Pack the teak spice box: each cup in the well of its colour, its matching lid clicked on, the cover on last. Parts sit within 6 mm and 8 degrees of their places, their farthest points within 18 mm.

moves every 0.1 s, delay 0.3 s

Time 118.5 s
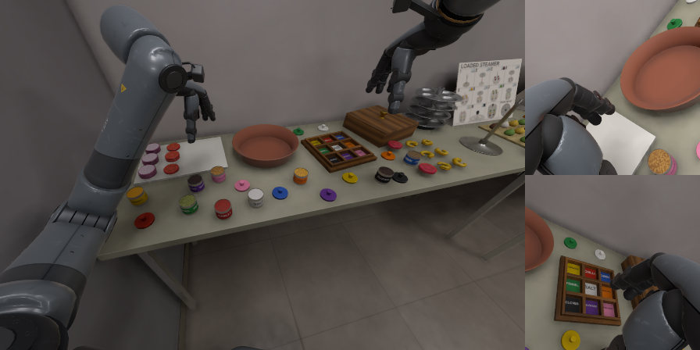C542 R565534354501600499515501599096t517487622i529606624m506607625r482607621e613530273 L459557366499600499485499401096t517513622i529394623m506393625r482393621e411578305

hold
B501500498
B502500491
B505500481
B508500471
R503501500 L503500501 B510500463
B512499455
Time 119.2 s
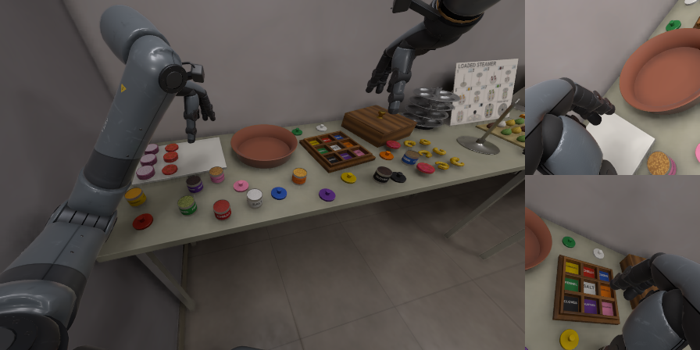C542 R565534354501600499515500599096t517487622i529606624m506607625r482607621e613530273 L459557366500600499485499401096t517513622i529394623m506393625r482393621e411578304

B514499448
B516499442
B518499436
R501500500 L501500500 B519499431
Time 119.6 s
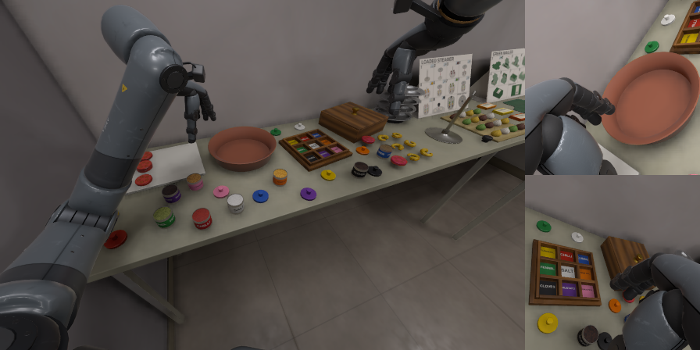C542 R566534354501600499515501599096t517487622i529606624m506607625r482607621e612530274 L460557366500600499485499401096t517513622i529394623m506393625r482393621e410578302

B520499426
B521498423
B522498419
L501500500 B523498418
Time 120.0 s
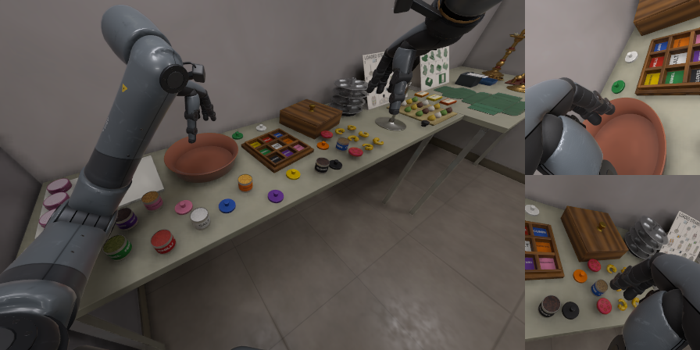C542 R566534354501600499515501599096t517487622i529606624m506607625r482607621e612530274 L460557366500600499485499401096t517513622i529394623m506393625r482393621e409578301

B523498419
R501500500 B522498420
B521498421
R500499498 B521498424
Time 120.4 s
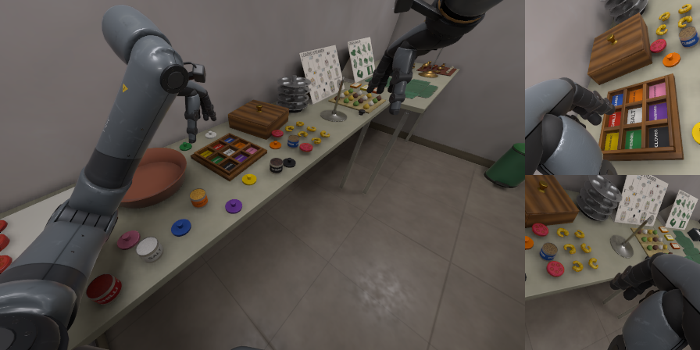C542 R566534354501600499515501599096t517487622i529606623m506607625r482607621e611530274 L460557366500600499485499401096t517513622i529394623m506393625r482393621e409578301

B521498427
B519498433
B517498437
L499499499 B515499444
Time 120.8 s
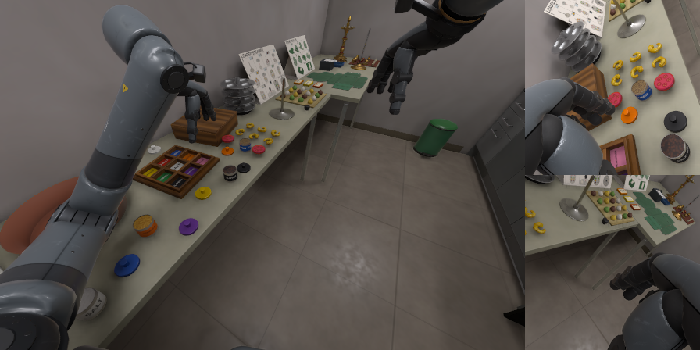C542 R566534354500600499515501599096t517487622i529606623m506607625r482607621e612530274 L460557366499600499485499401096t517513622i529394623m506393625r482393621e409578302

B514499452
R498499499 B512499458
B510499465
B507499474
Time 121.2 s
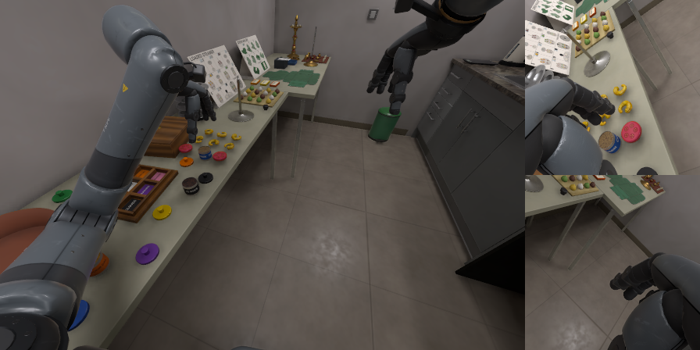C542 R566534354500600499515501599096t517487622i529606624m506607625r482607621e612530273 L460557366499600499485499401096t517513622i529394623m506393625r482393621e410578303

L499500499 B504499483
R498499499 L497499498 B502499492
L497499498 B505499497
B515499499
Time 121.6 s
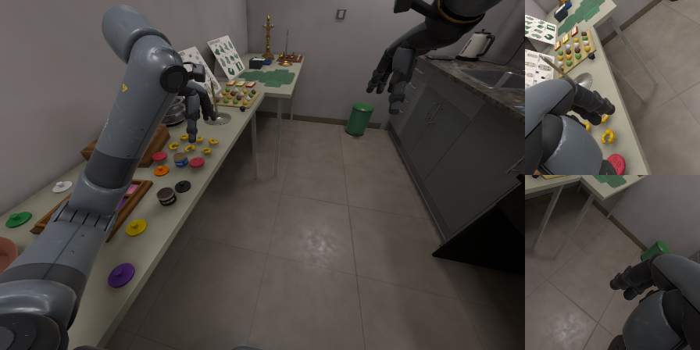C542 R566534354500600499515501599096t517487622i529606624m506607625r482607621e613530272 L460557366499600499485499401096t517513622i529394623m506393625r482393621e411578304

B529499500
B542500504
B552500507
B558500506
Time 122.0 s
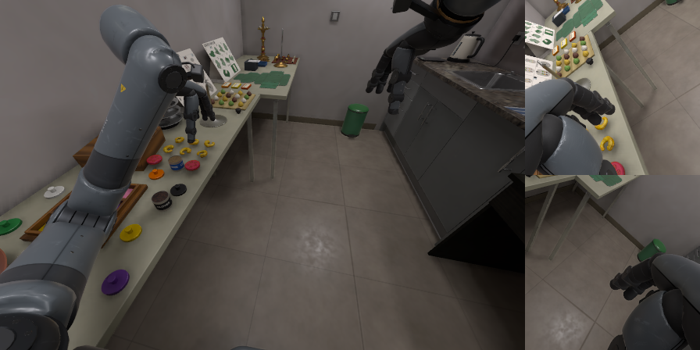C542 R565533354501600500515500599096t517487622i529606624m506607625r482607621e613530273 L459557366500600500485500401096t517513622i529394623m506393625r482393621e412578305

B560500505
B557501505
B552501505
R500499499 B544501503
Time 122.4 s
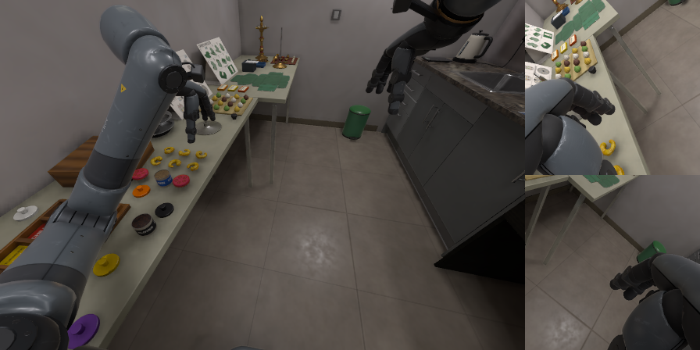C542 R565534354501600499515501599096t517487622i529606624m506607625r482607621e613530269 L459557366500600499485499401096t517513622i529394623m506393625r482393621e411578301

B533501502
B519501501
B506501502
B501501504
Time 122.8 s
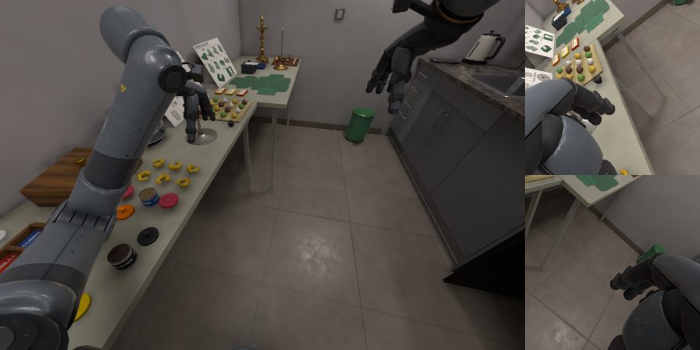C542 R565535354500600499515501599096t517487622i529606623m506607625r482607621e613530270 L459558365499600499485499401096t517513622i529394623m506393625r482393621e411578302

B501501510
B503501518
B505501527
R498501502 B507501535
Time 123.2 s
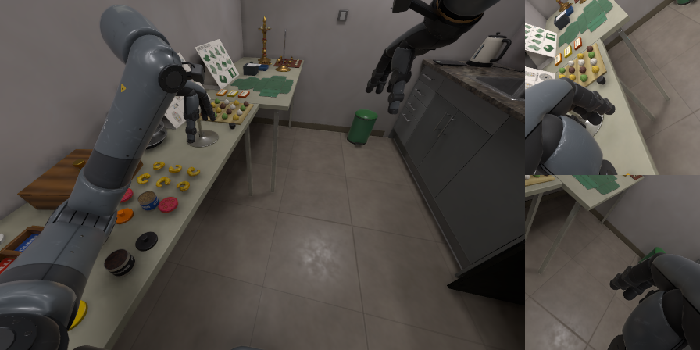C542 R565534354501600500515500599096t517487622i529606623m506607625r482607621e613530273 L459557366499600499485499401096t517513622i529394623m506393625r482393621e412578306

L498500500 B508501541
R498499499 B509501547
B509501553
B510501558
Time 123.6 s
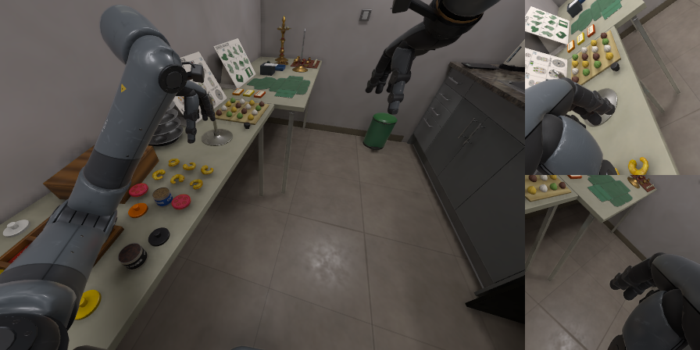C542 R565534354500600499515501599096t517487622i529606623m506607625r482607621e614530270 L459557366499600499485499401096t517513622i529394623m506393625r482393621e413578306

R499500501 L499500500 B512501563
B513501567
B513501572
L499500499 B513502576
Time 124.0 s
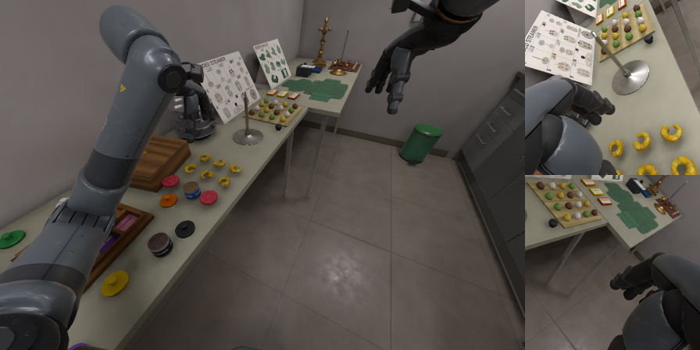C542 R565534354500600499515501599096t517487622i529606623m506607625r482607621e614530269 L459557366499600499485499401096t517513622i529394623m506393625r482393621e413578306

B514502578
B515502579
B515502580
B515502582
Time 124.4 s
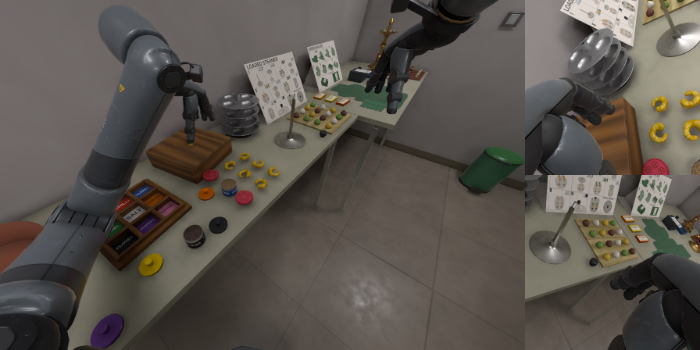C542 R565534354500600499515501599096t517487622i529606623m506607625r482607621e614530269 L459557365499600499485499401096t517513622i529394623m506393625r482393621e414578307

B515502582
B515502582
R499499499 B514502582
B514502580
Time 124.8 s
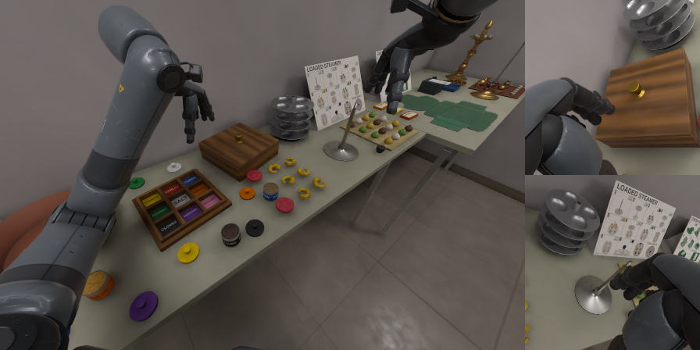C542 R565534354500600499515501599096t517487622i529606623m506607625r482607621e614530268 L459557365499600499485499401096t517513622i529394623m506393625r482393621e414578306

B514502577
B513502574
B512502571
B512502567
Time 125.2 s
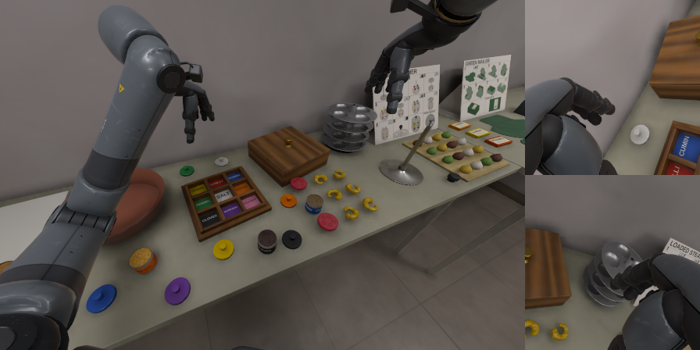C542 R565534354501600499515501599096t517487622i529606623m506607625r482607621e614530269 L459557365500600499485499401096t517513622i529394623m506393625r482393621e414578306

B511502562
B510502557
R501500499 L501500500 B509502552
B508502547
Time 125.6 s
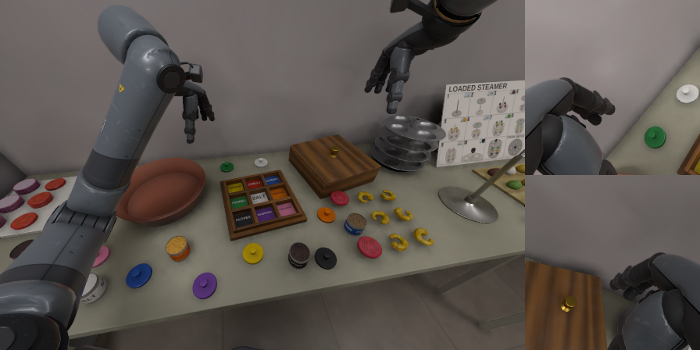C542 R565534354501600499515501599096t517487622i529606623m506607625r482607621e614530270 L459557365500600499485499401096t517513622i529394623m506393625r482393621e413578306

B507502541
B506502534
R501500499 B504502527
L501499500 B503501519
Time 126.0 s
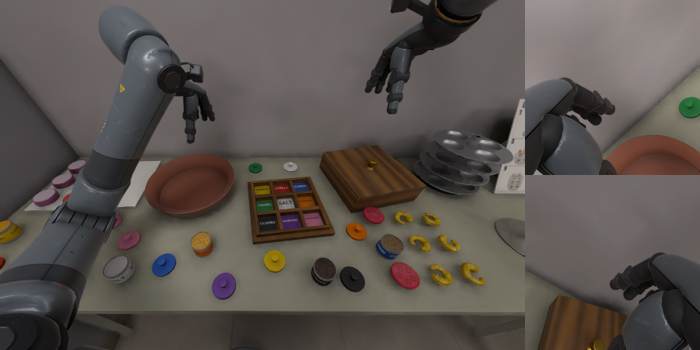C542 R565534354501600499515501599096t517487622i529606623m506607625r482607621e614530271 L459557366500600499485499401096t517513622i529394623m506393625r482393621e413578306

L502499499 B502501513
R502499499 B501501508
L501500500
hold
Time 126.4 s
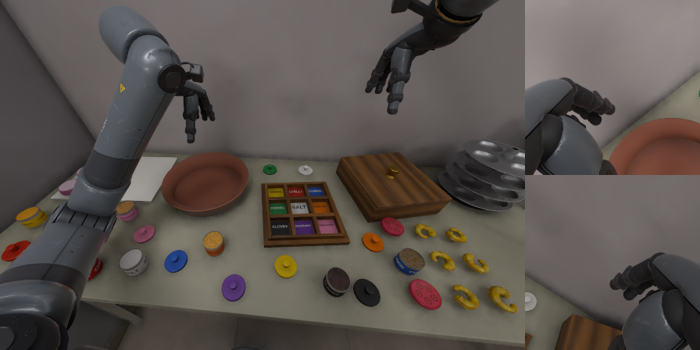C542 R565534354501600499515501599096t517487622i529606623m506607625r482607621e613530272 L459557366500600499485499401096t517513622i529394623m506393625r482393621e412578305

hold
hold
hold
hold
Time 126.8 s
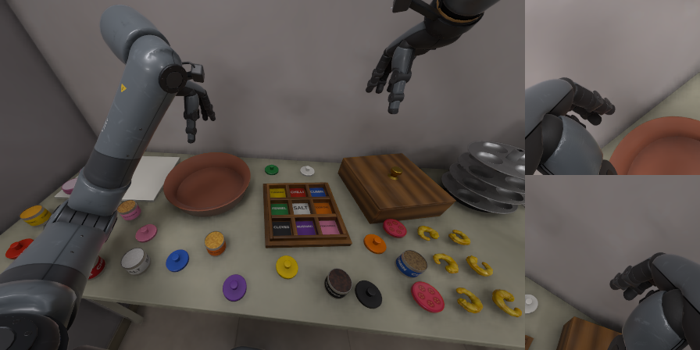C542 R565534354501600499515501599096t517487622i529606623m506607625r482607621e613530273 L459557366500600499485499401096t517513622i529394623m506393625r482393621e412578305

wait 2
R500499500 L500499500 B500500500
R500496500e500496500 L500496500e500496500
R500491500e500491500 L500491500e500491500
R500486499e500486500 L500486499e500486500
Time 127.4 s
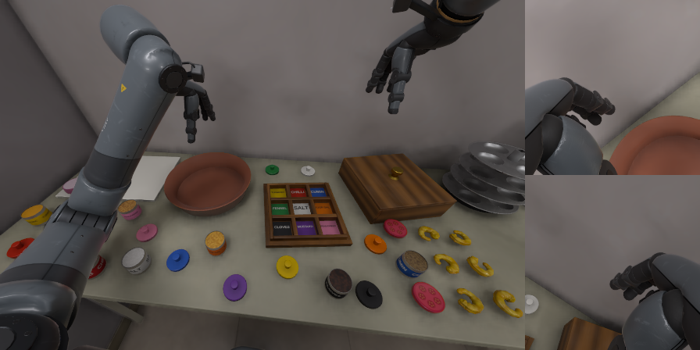C542 R565534354501600499515501599096t517487622i529606623m506607625r482607621e613530273 L459557366500600499485499401096t517513622i529394623m506393625r482393621e412578305

R500482499e500482500 L500482499e500483500
R500478499e499479500 L500478500e500479501
R500476500e499479501 L500476500e501478502
R500477500e499479501 L500477500e501478501
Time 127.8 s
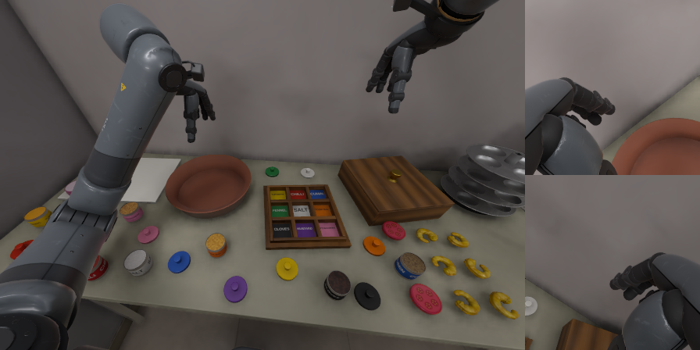C542 R565534354501600499515501599096t517487622i529606623m506607625r482607621e613530273 L459557366499600499485499401096t517513622i529394623m506393625r482393621e412578305

R500477500e499478501 L500477500e500478500
R500478500e500478500 L500478500e500479500
R500479500e500479500 L500479499e500480500
R500480500e500480500 L500481499e500481499
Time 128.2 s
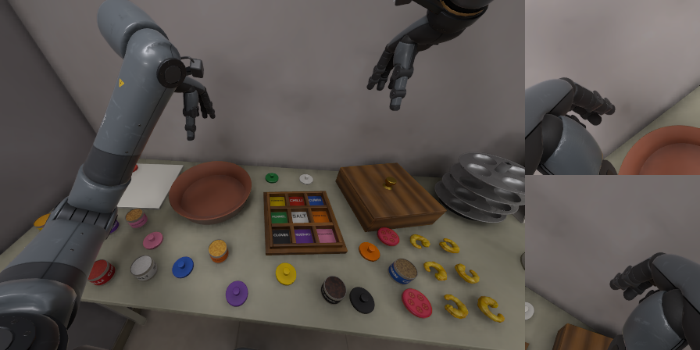C542 R565532354500600499515501599096t517487622i529606623m506607625r482607621e613529273 L459555366500600499485499401096t517513622i529394623m506393625r482393621e412577306

R500480499e500480500 L500480500e499480499
R500481499e501480499 L500480500e499480499
R500480500e500479500 L500479500e500479500
R500478500e500478500 L500478500e500479500
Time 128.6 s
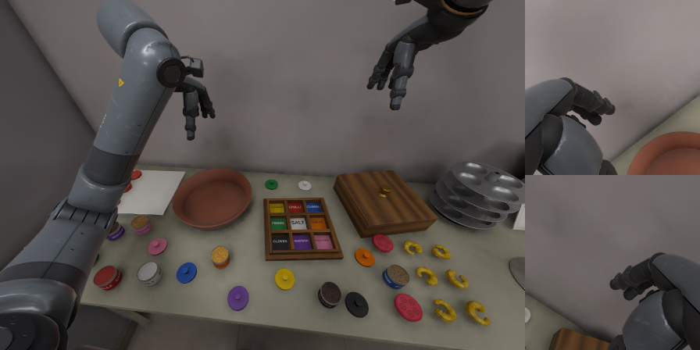C542 R565532354501600499515501599096t517487622i529606623m506607625r482607621e612529273 L459556366500600499485499401096t517513622i529394623m506393625r482393621e412577306

R500477500e500478500 L500478500e500478500
R500478500e500478500 L500478500e500479500
R500480500e500479500 L500480500e500480499
R500479500e500479500 L500479500e500479500
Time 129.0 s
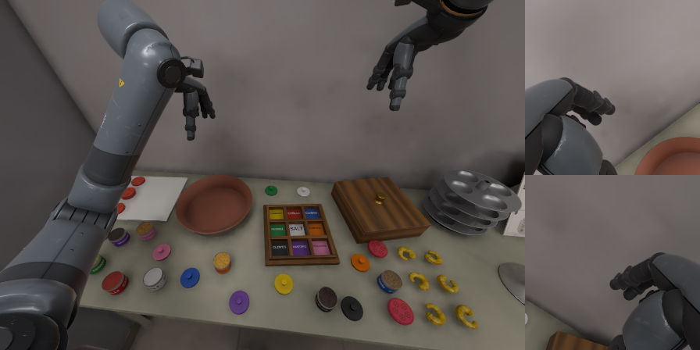C542 R565533354501600499515501599096t517487622i529606623m506607625r482607621e612529273 L459555366500600499485499401096t517513622i529394623m506393625r482393621e412577306

R500478499e500479500 L500478499e500479500
R500479499e500479500 L500479499e499479500
R500479500e500480500 L500480500e500480500
R500480500e500480500 L499480500e500480500
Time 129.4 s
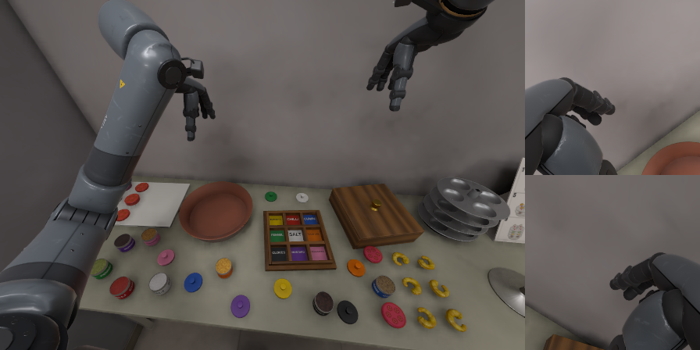C542 R565533354501600499515501599096t517487622i529606623m506607625r482607621e613529273 L459556366500600499485499401096t517513622i529394623m506393625r482393621e412577306

R499481500e500480500 L500480500e500480500
R500481500e500480500 L500481500e500480500
R500480500e500480500 L500481500e500481500
R500482499e501482500 L500483500e500482499
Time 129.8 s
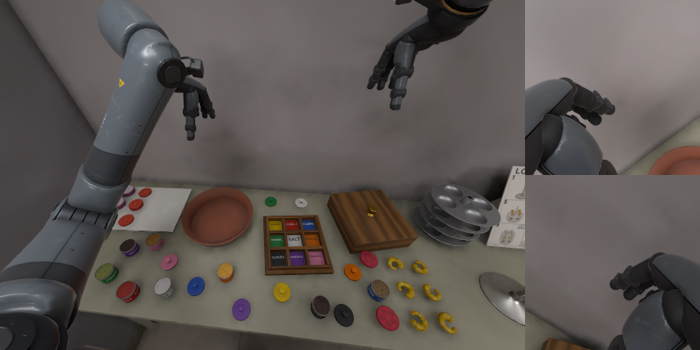C542 R565532354501600499515501599096t517487622i529606623m506607625r482607621e612529273 L459555366500600499485499401096t517513622i529394623m506393625r482393621e412577306

R500487499e502484499 L500487499e499485497
R500493500e502489499 L500492499e499491498
Le499496499
hold
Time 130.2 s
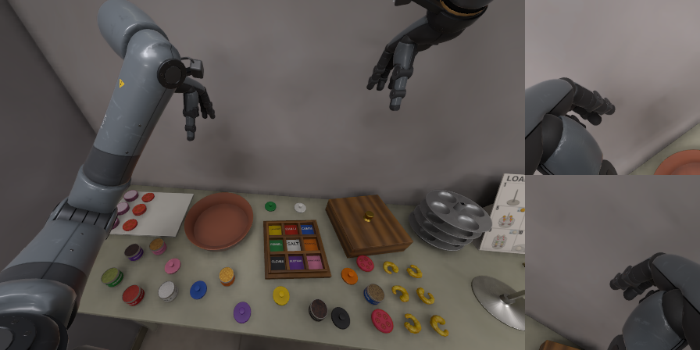C542 R565533354501600499515501599096t517487622i529606623m506607625r482607621e613529273 L459556366499600499485499401096t517513622i529394623m506393625r482393621e412577306

hold
hold
hold
hold
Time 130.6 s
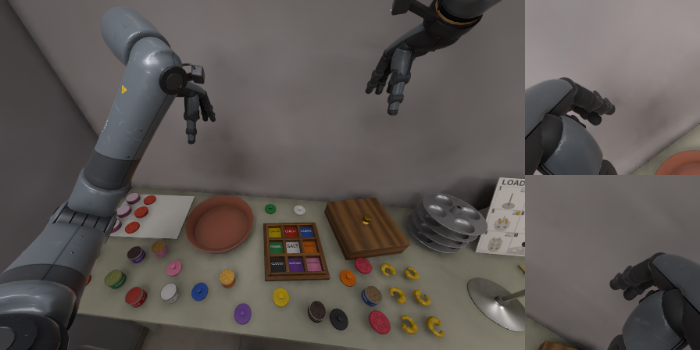C542 R565535354501600499515501599096t517487622i529606623m506607625r482607621e613530273 L459558366499600499485499401096t517513622i529394623m506393625r482393621e411578305

Lr500502501
Lr502525501
Lr505554485
Lr504559459
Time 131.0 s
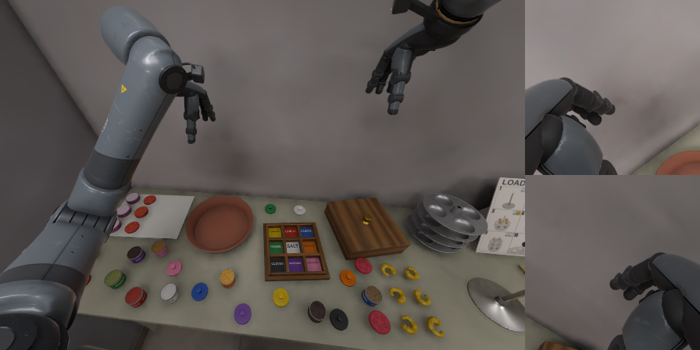C542 R565535354501600499515501599096t517487622i529606623m506607625r482607621e613530273 L459558366499600499485499401096t517513622i529394623m506393625r482393621e411578305

Lr502539447
hold
Lr500502484
Lr500500495
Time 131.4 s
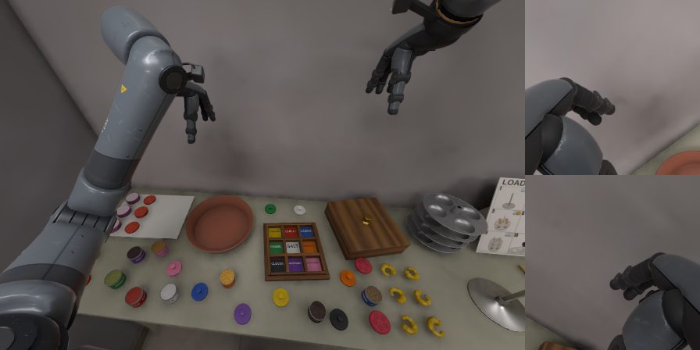C542 R565535354501600499515501599096t517487622i529606623m506607625r482607621e613530272 L459558366499600499485499401096t517513622i529394623m506393625r487454594e411578305

L499499499t500497501i500503501m500503500
L493496496t500492502i499508501m500509500e491495497
L485493491t500488502i499511501m500512500e479490491
L473494484t500490501i499512500m500512500e464487479
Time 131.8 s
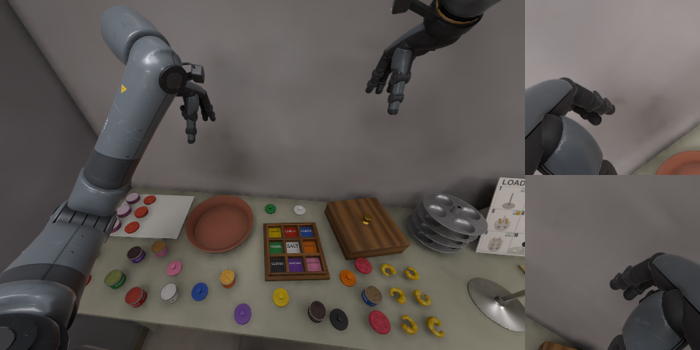C542 R565534354501600499515501599096t517487622i529606623m506607625r482607621e613530273 L459557366500600499485499401096t517513622i529394624m506393625r487460567e411578305

L463497477t500489500i499511500m500512500e455486467
L457498472t500491500i500505500m500505500e453487457
L454499471t500497500i500505500m500505500e456486450
L454499472t500497500m500503500e462489447
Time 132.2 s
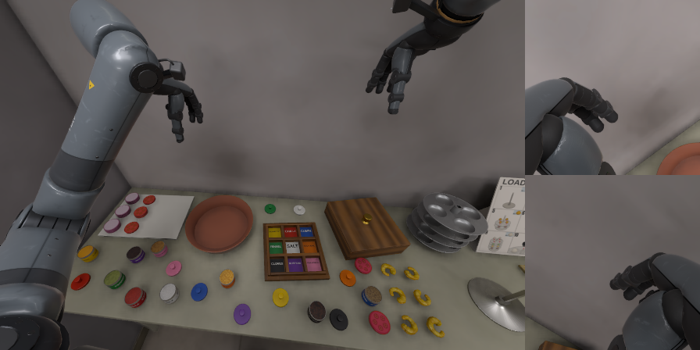C542 R565534354500600499515501599096t517487622i529606623m506607625r482607621e613530272 L451555361499600499485499401077t517501624i528408625m506407625r487460567e402574300

L455500472t500497500i500502500e471494448
L455500472t500485499i500506500m500507499r500500498e479499451
L455500471t500501500i500501500m500501500r500499500e485503454
L454500471t500492500i500505500m500505500r500500499e490505457
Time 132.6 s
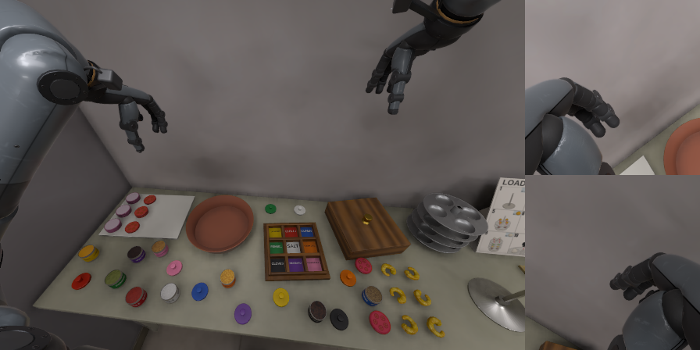C542 R565534354500600499515501599096t517487622i529606623m506607625r482607621e613530273 L431555349500600500485500401064t517494624i527414625m506413625r487460567e384569280

L453500472t500506500i500497500m500497501r500500501e493504459
L455502473e495502459
L459506475e497503460
L464512479e501507465
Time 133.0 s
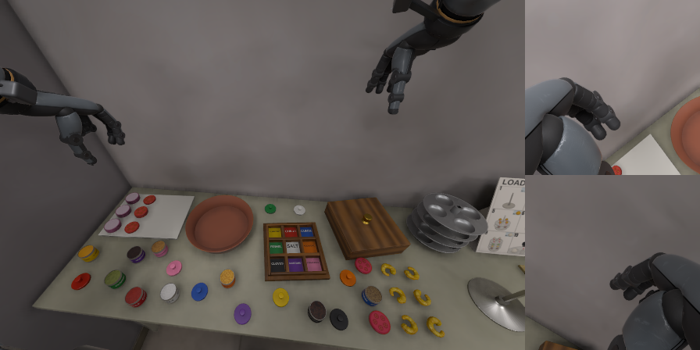C542 R565534354500600499515501599096t517487622i529606623m506607625r482607621e613530273 L412555336500600500485500401053t517487624i527418625m506418624r487460566e377571259

L470517482e504510469
L474523485e507516473
L477530486e510521476
L480536487e513524476
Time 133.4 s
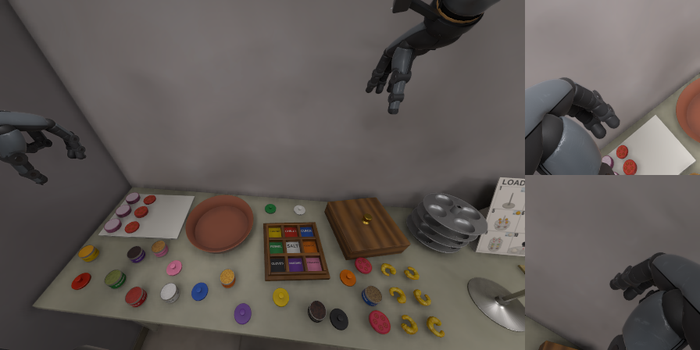C542 R565534354500600499515501599096t517487622i529606623m506607625r482607621e613530273 L395558326500600500485500401061t517492624i527414625m506414625r487460567e375573242

L481541488e516524475
L483546490e518523474
L486549491
L488551493
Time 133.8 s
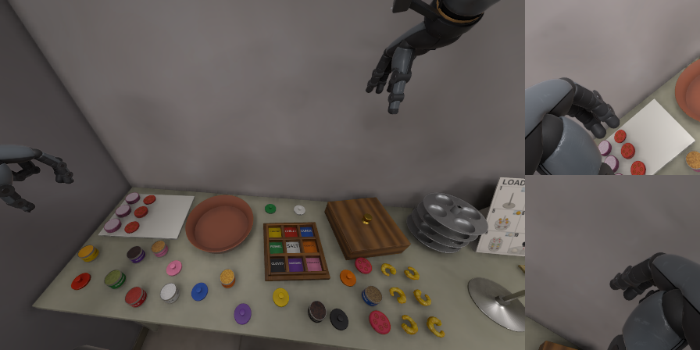C542 R565534354501600499515501599096t517487622i529606623m506607625r482607621e613530273 L385572320500600500485500401061t517492624i527414625m506414625r487460567e380582231

L490552494
L492552495
L493552496
L494553497
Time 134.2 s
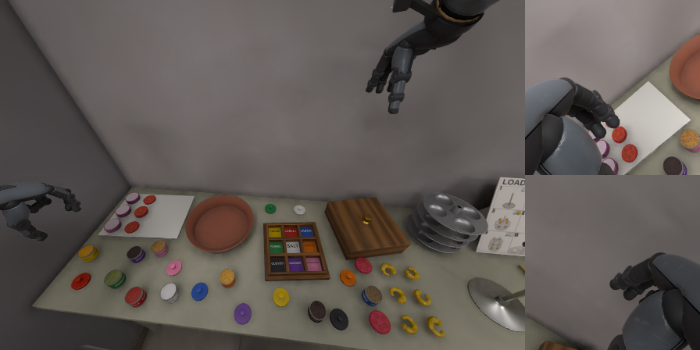C542 R565534354501600499515501599096t517487622i529606623m506607625r482607621e613530273 L379594316500600500485500401061t517492624i527414625m506414625r487460567e388591220

L495553497
L496553498
L497553499
L498553499
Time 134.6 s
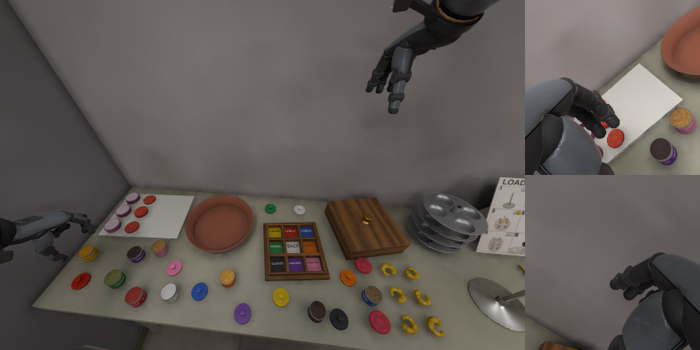C542 R565534354501600499515501599096t517487622i529606623m506607625r482607621e613530273 L376617314500600500485500401062t517492624i527414625m506414625r487460567e397597212

L498553499
L499549500
L499544500
L500535499
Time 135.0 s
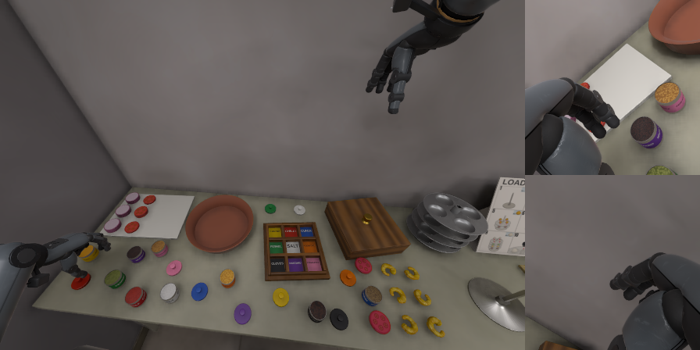C542 R565534354501600499515501599096t517487622i529606623m506607625r482607621e613530273 L374641313500600499485499401062t517492624i527414625m506414625r487460567e403602210

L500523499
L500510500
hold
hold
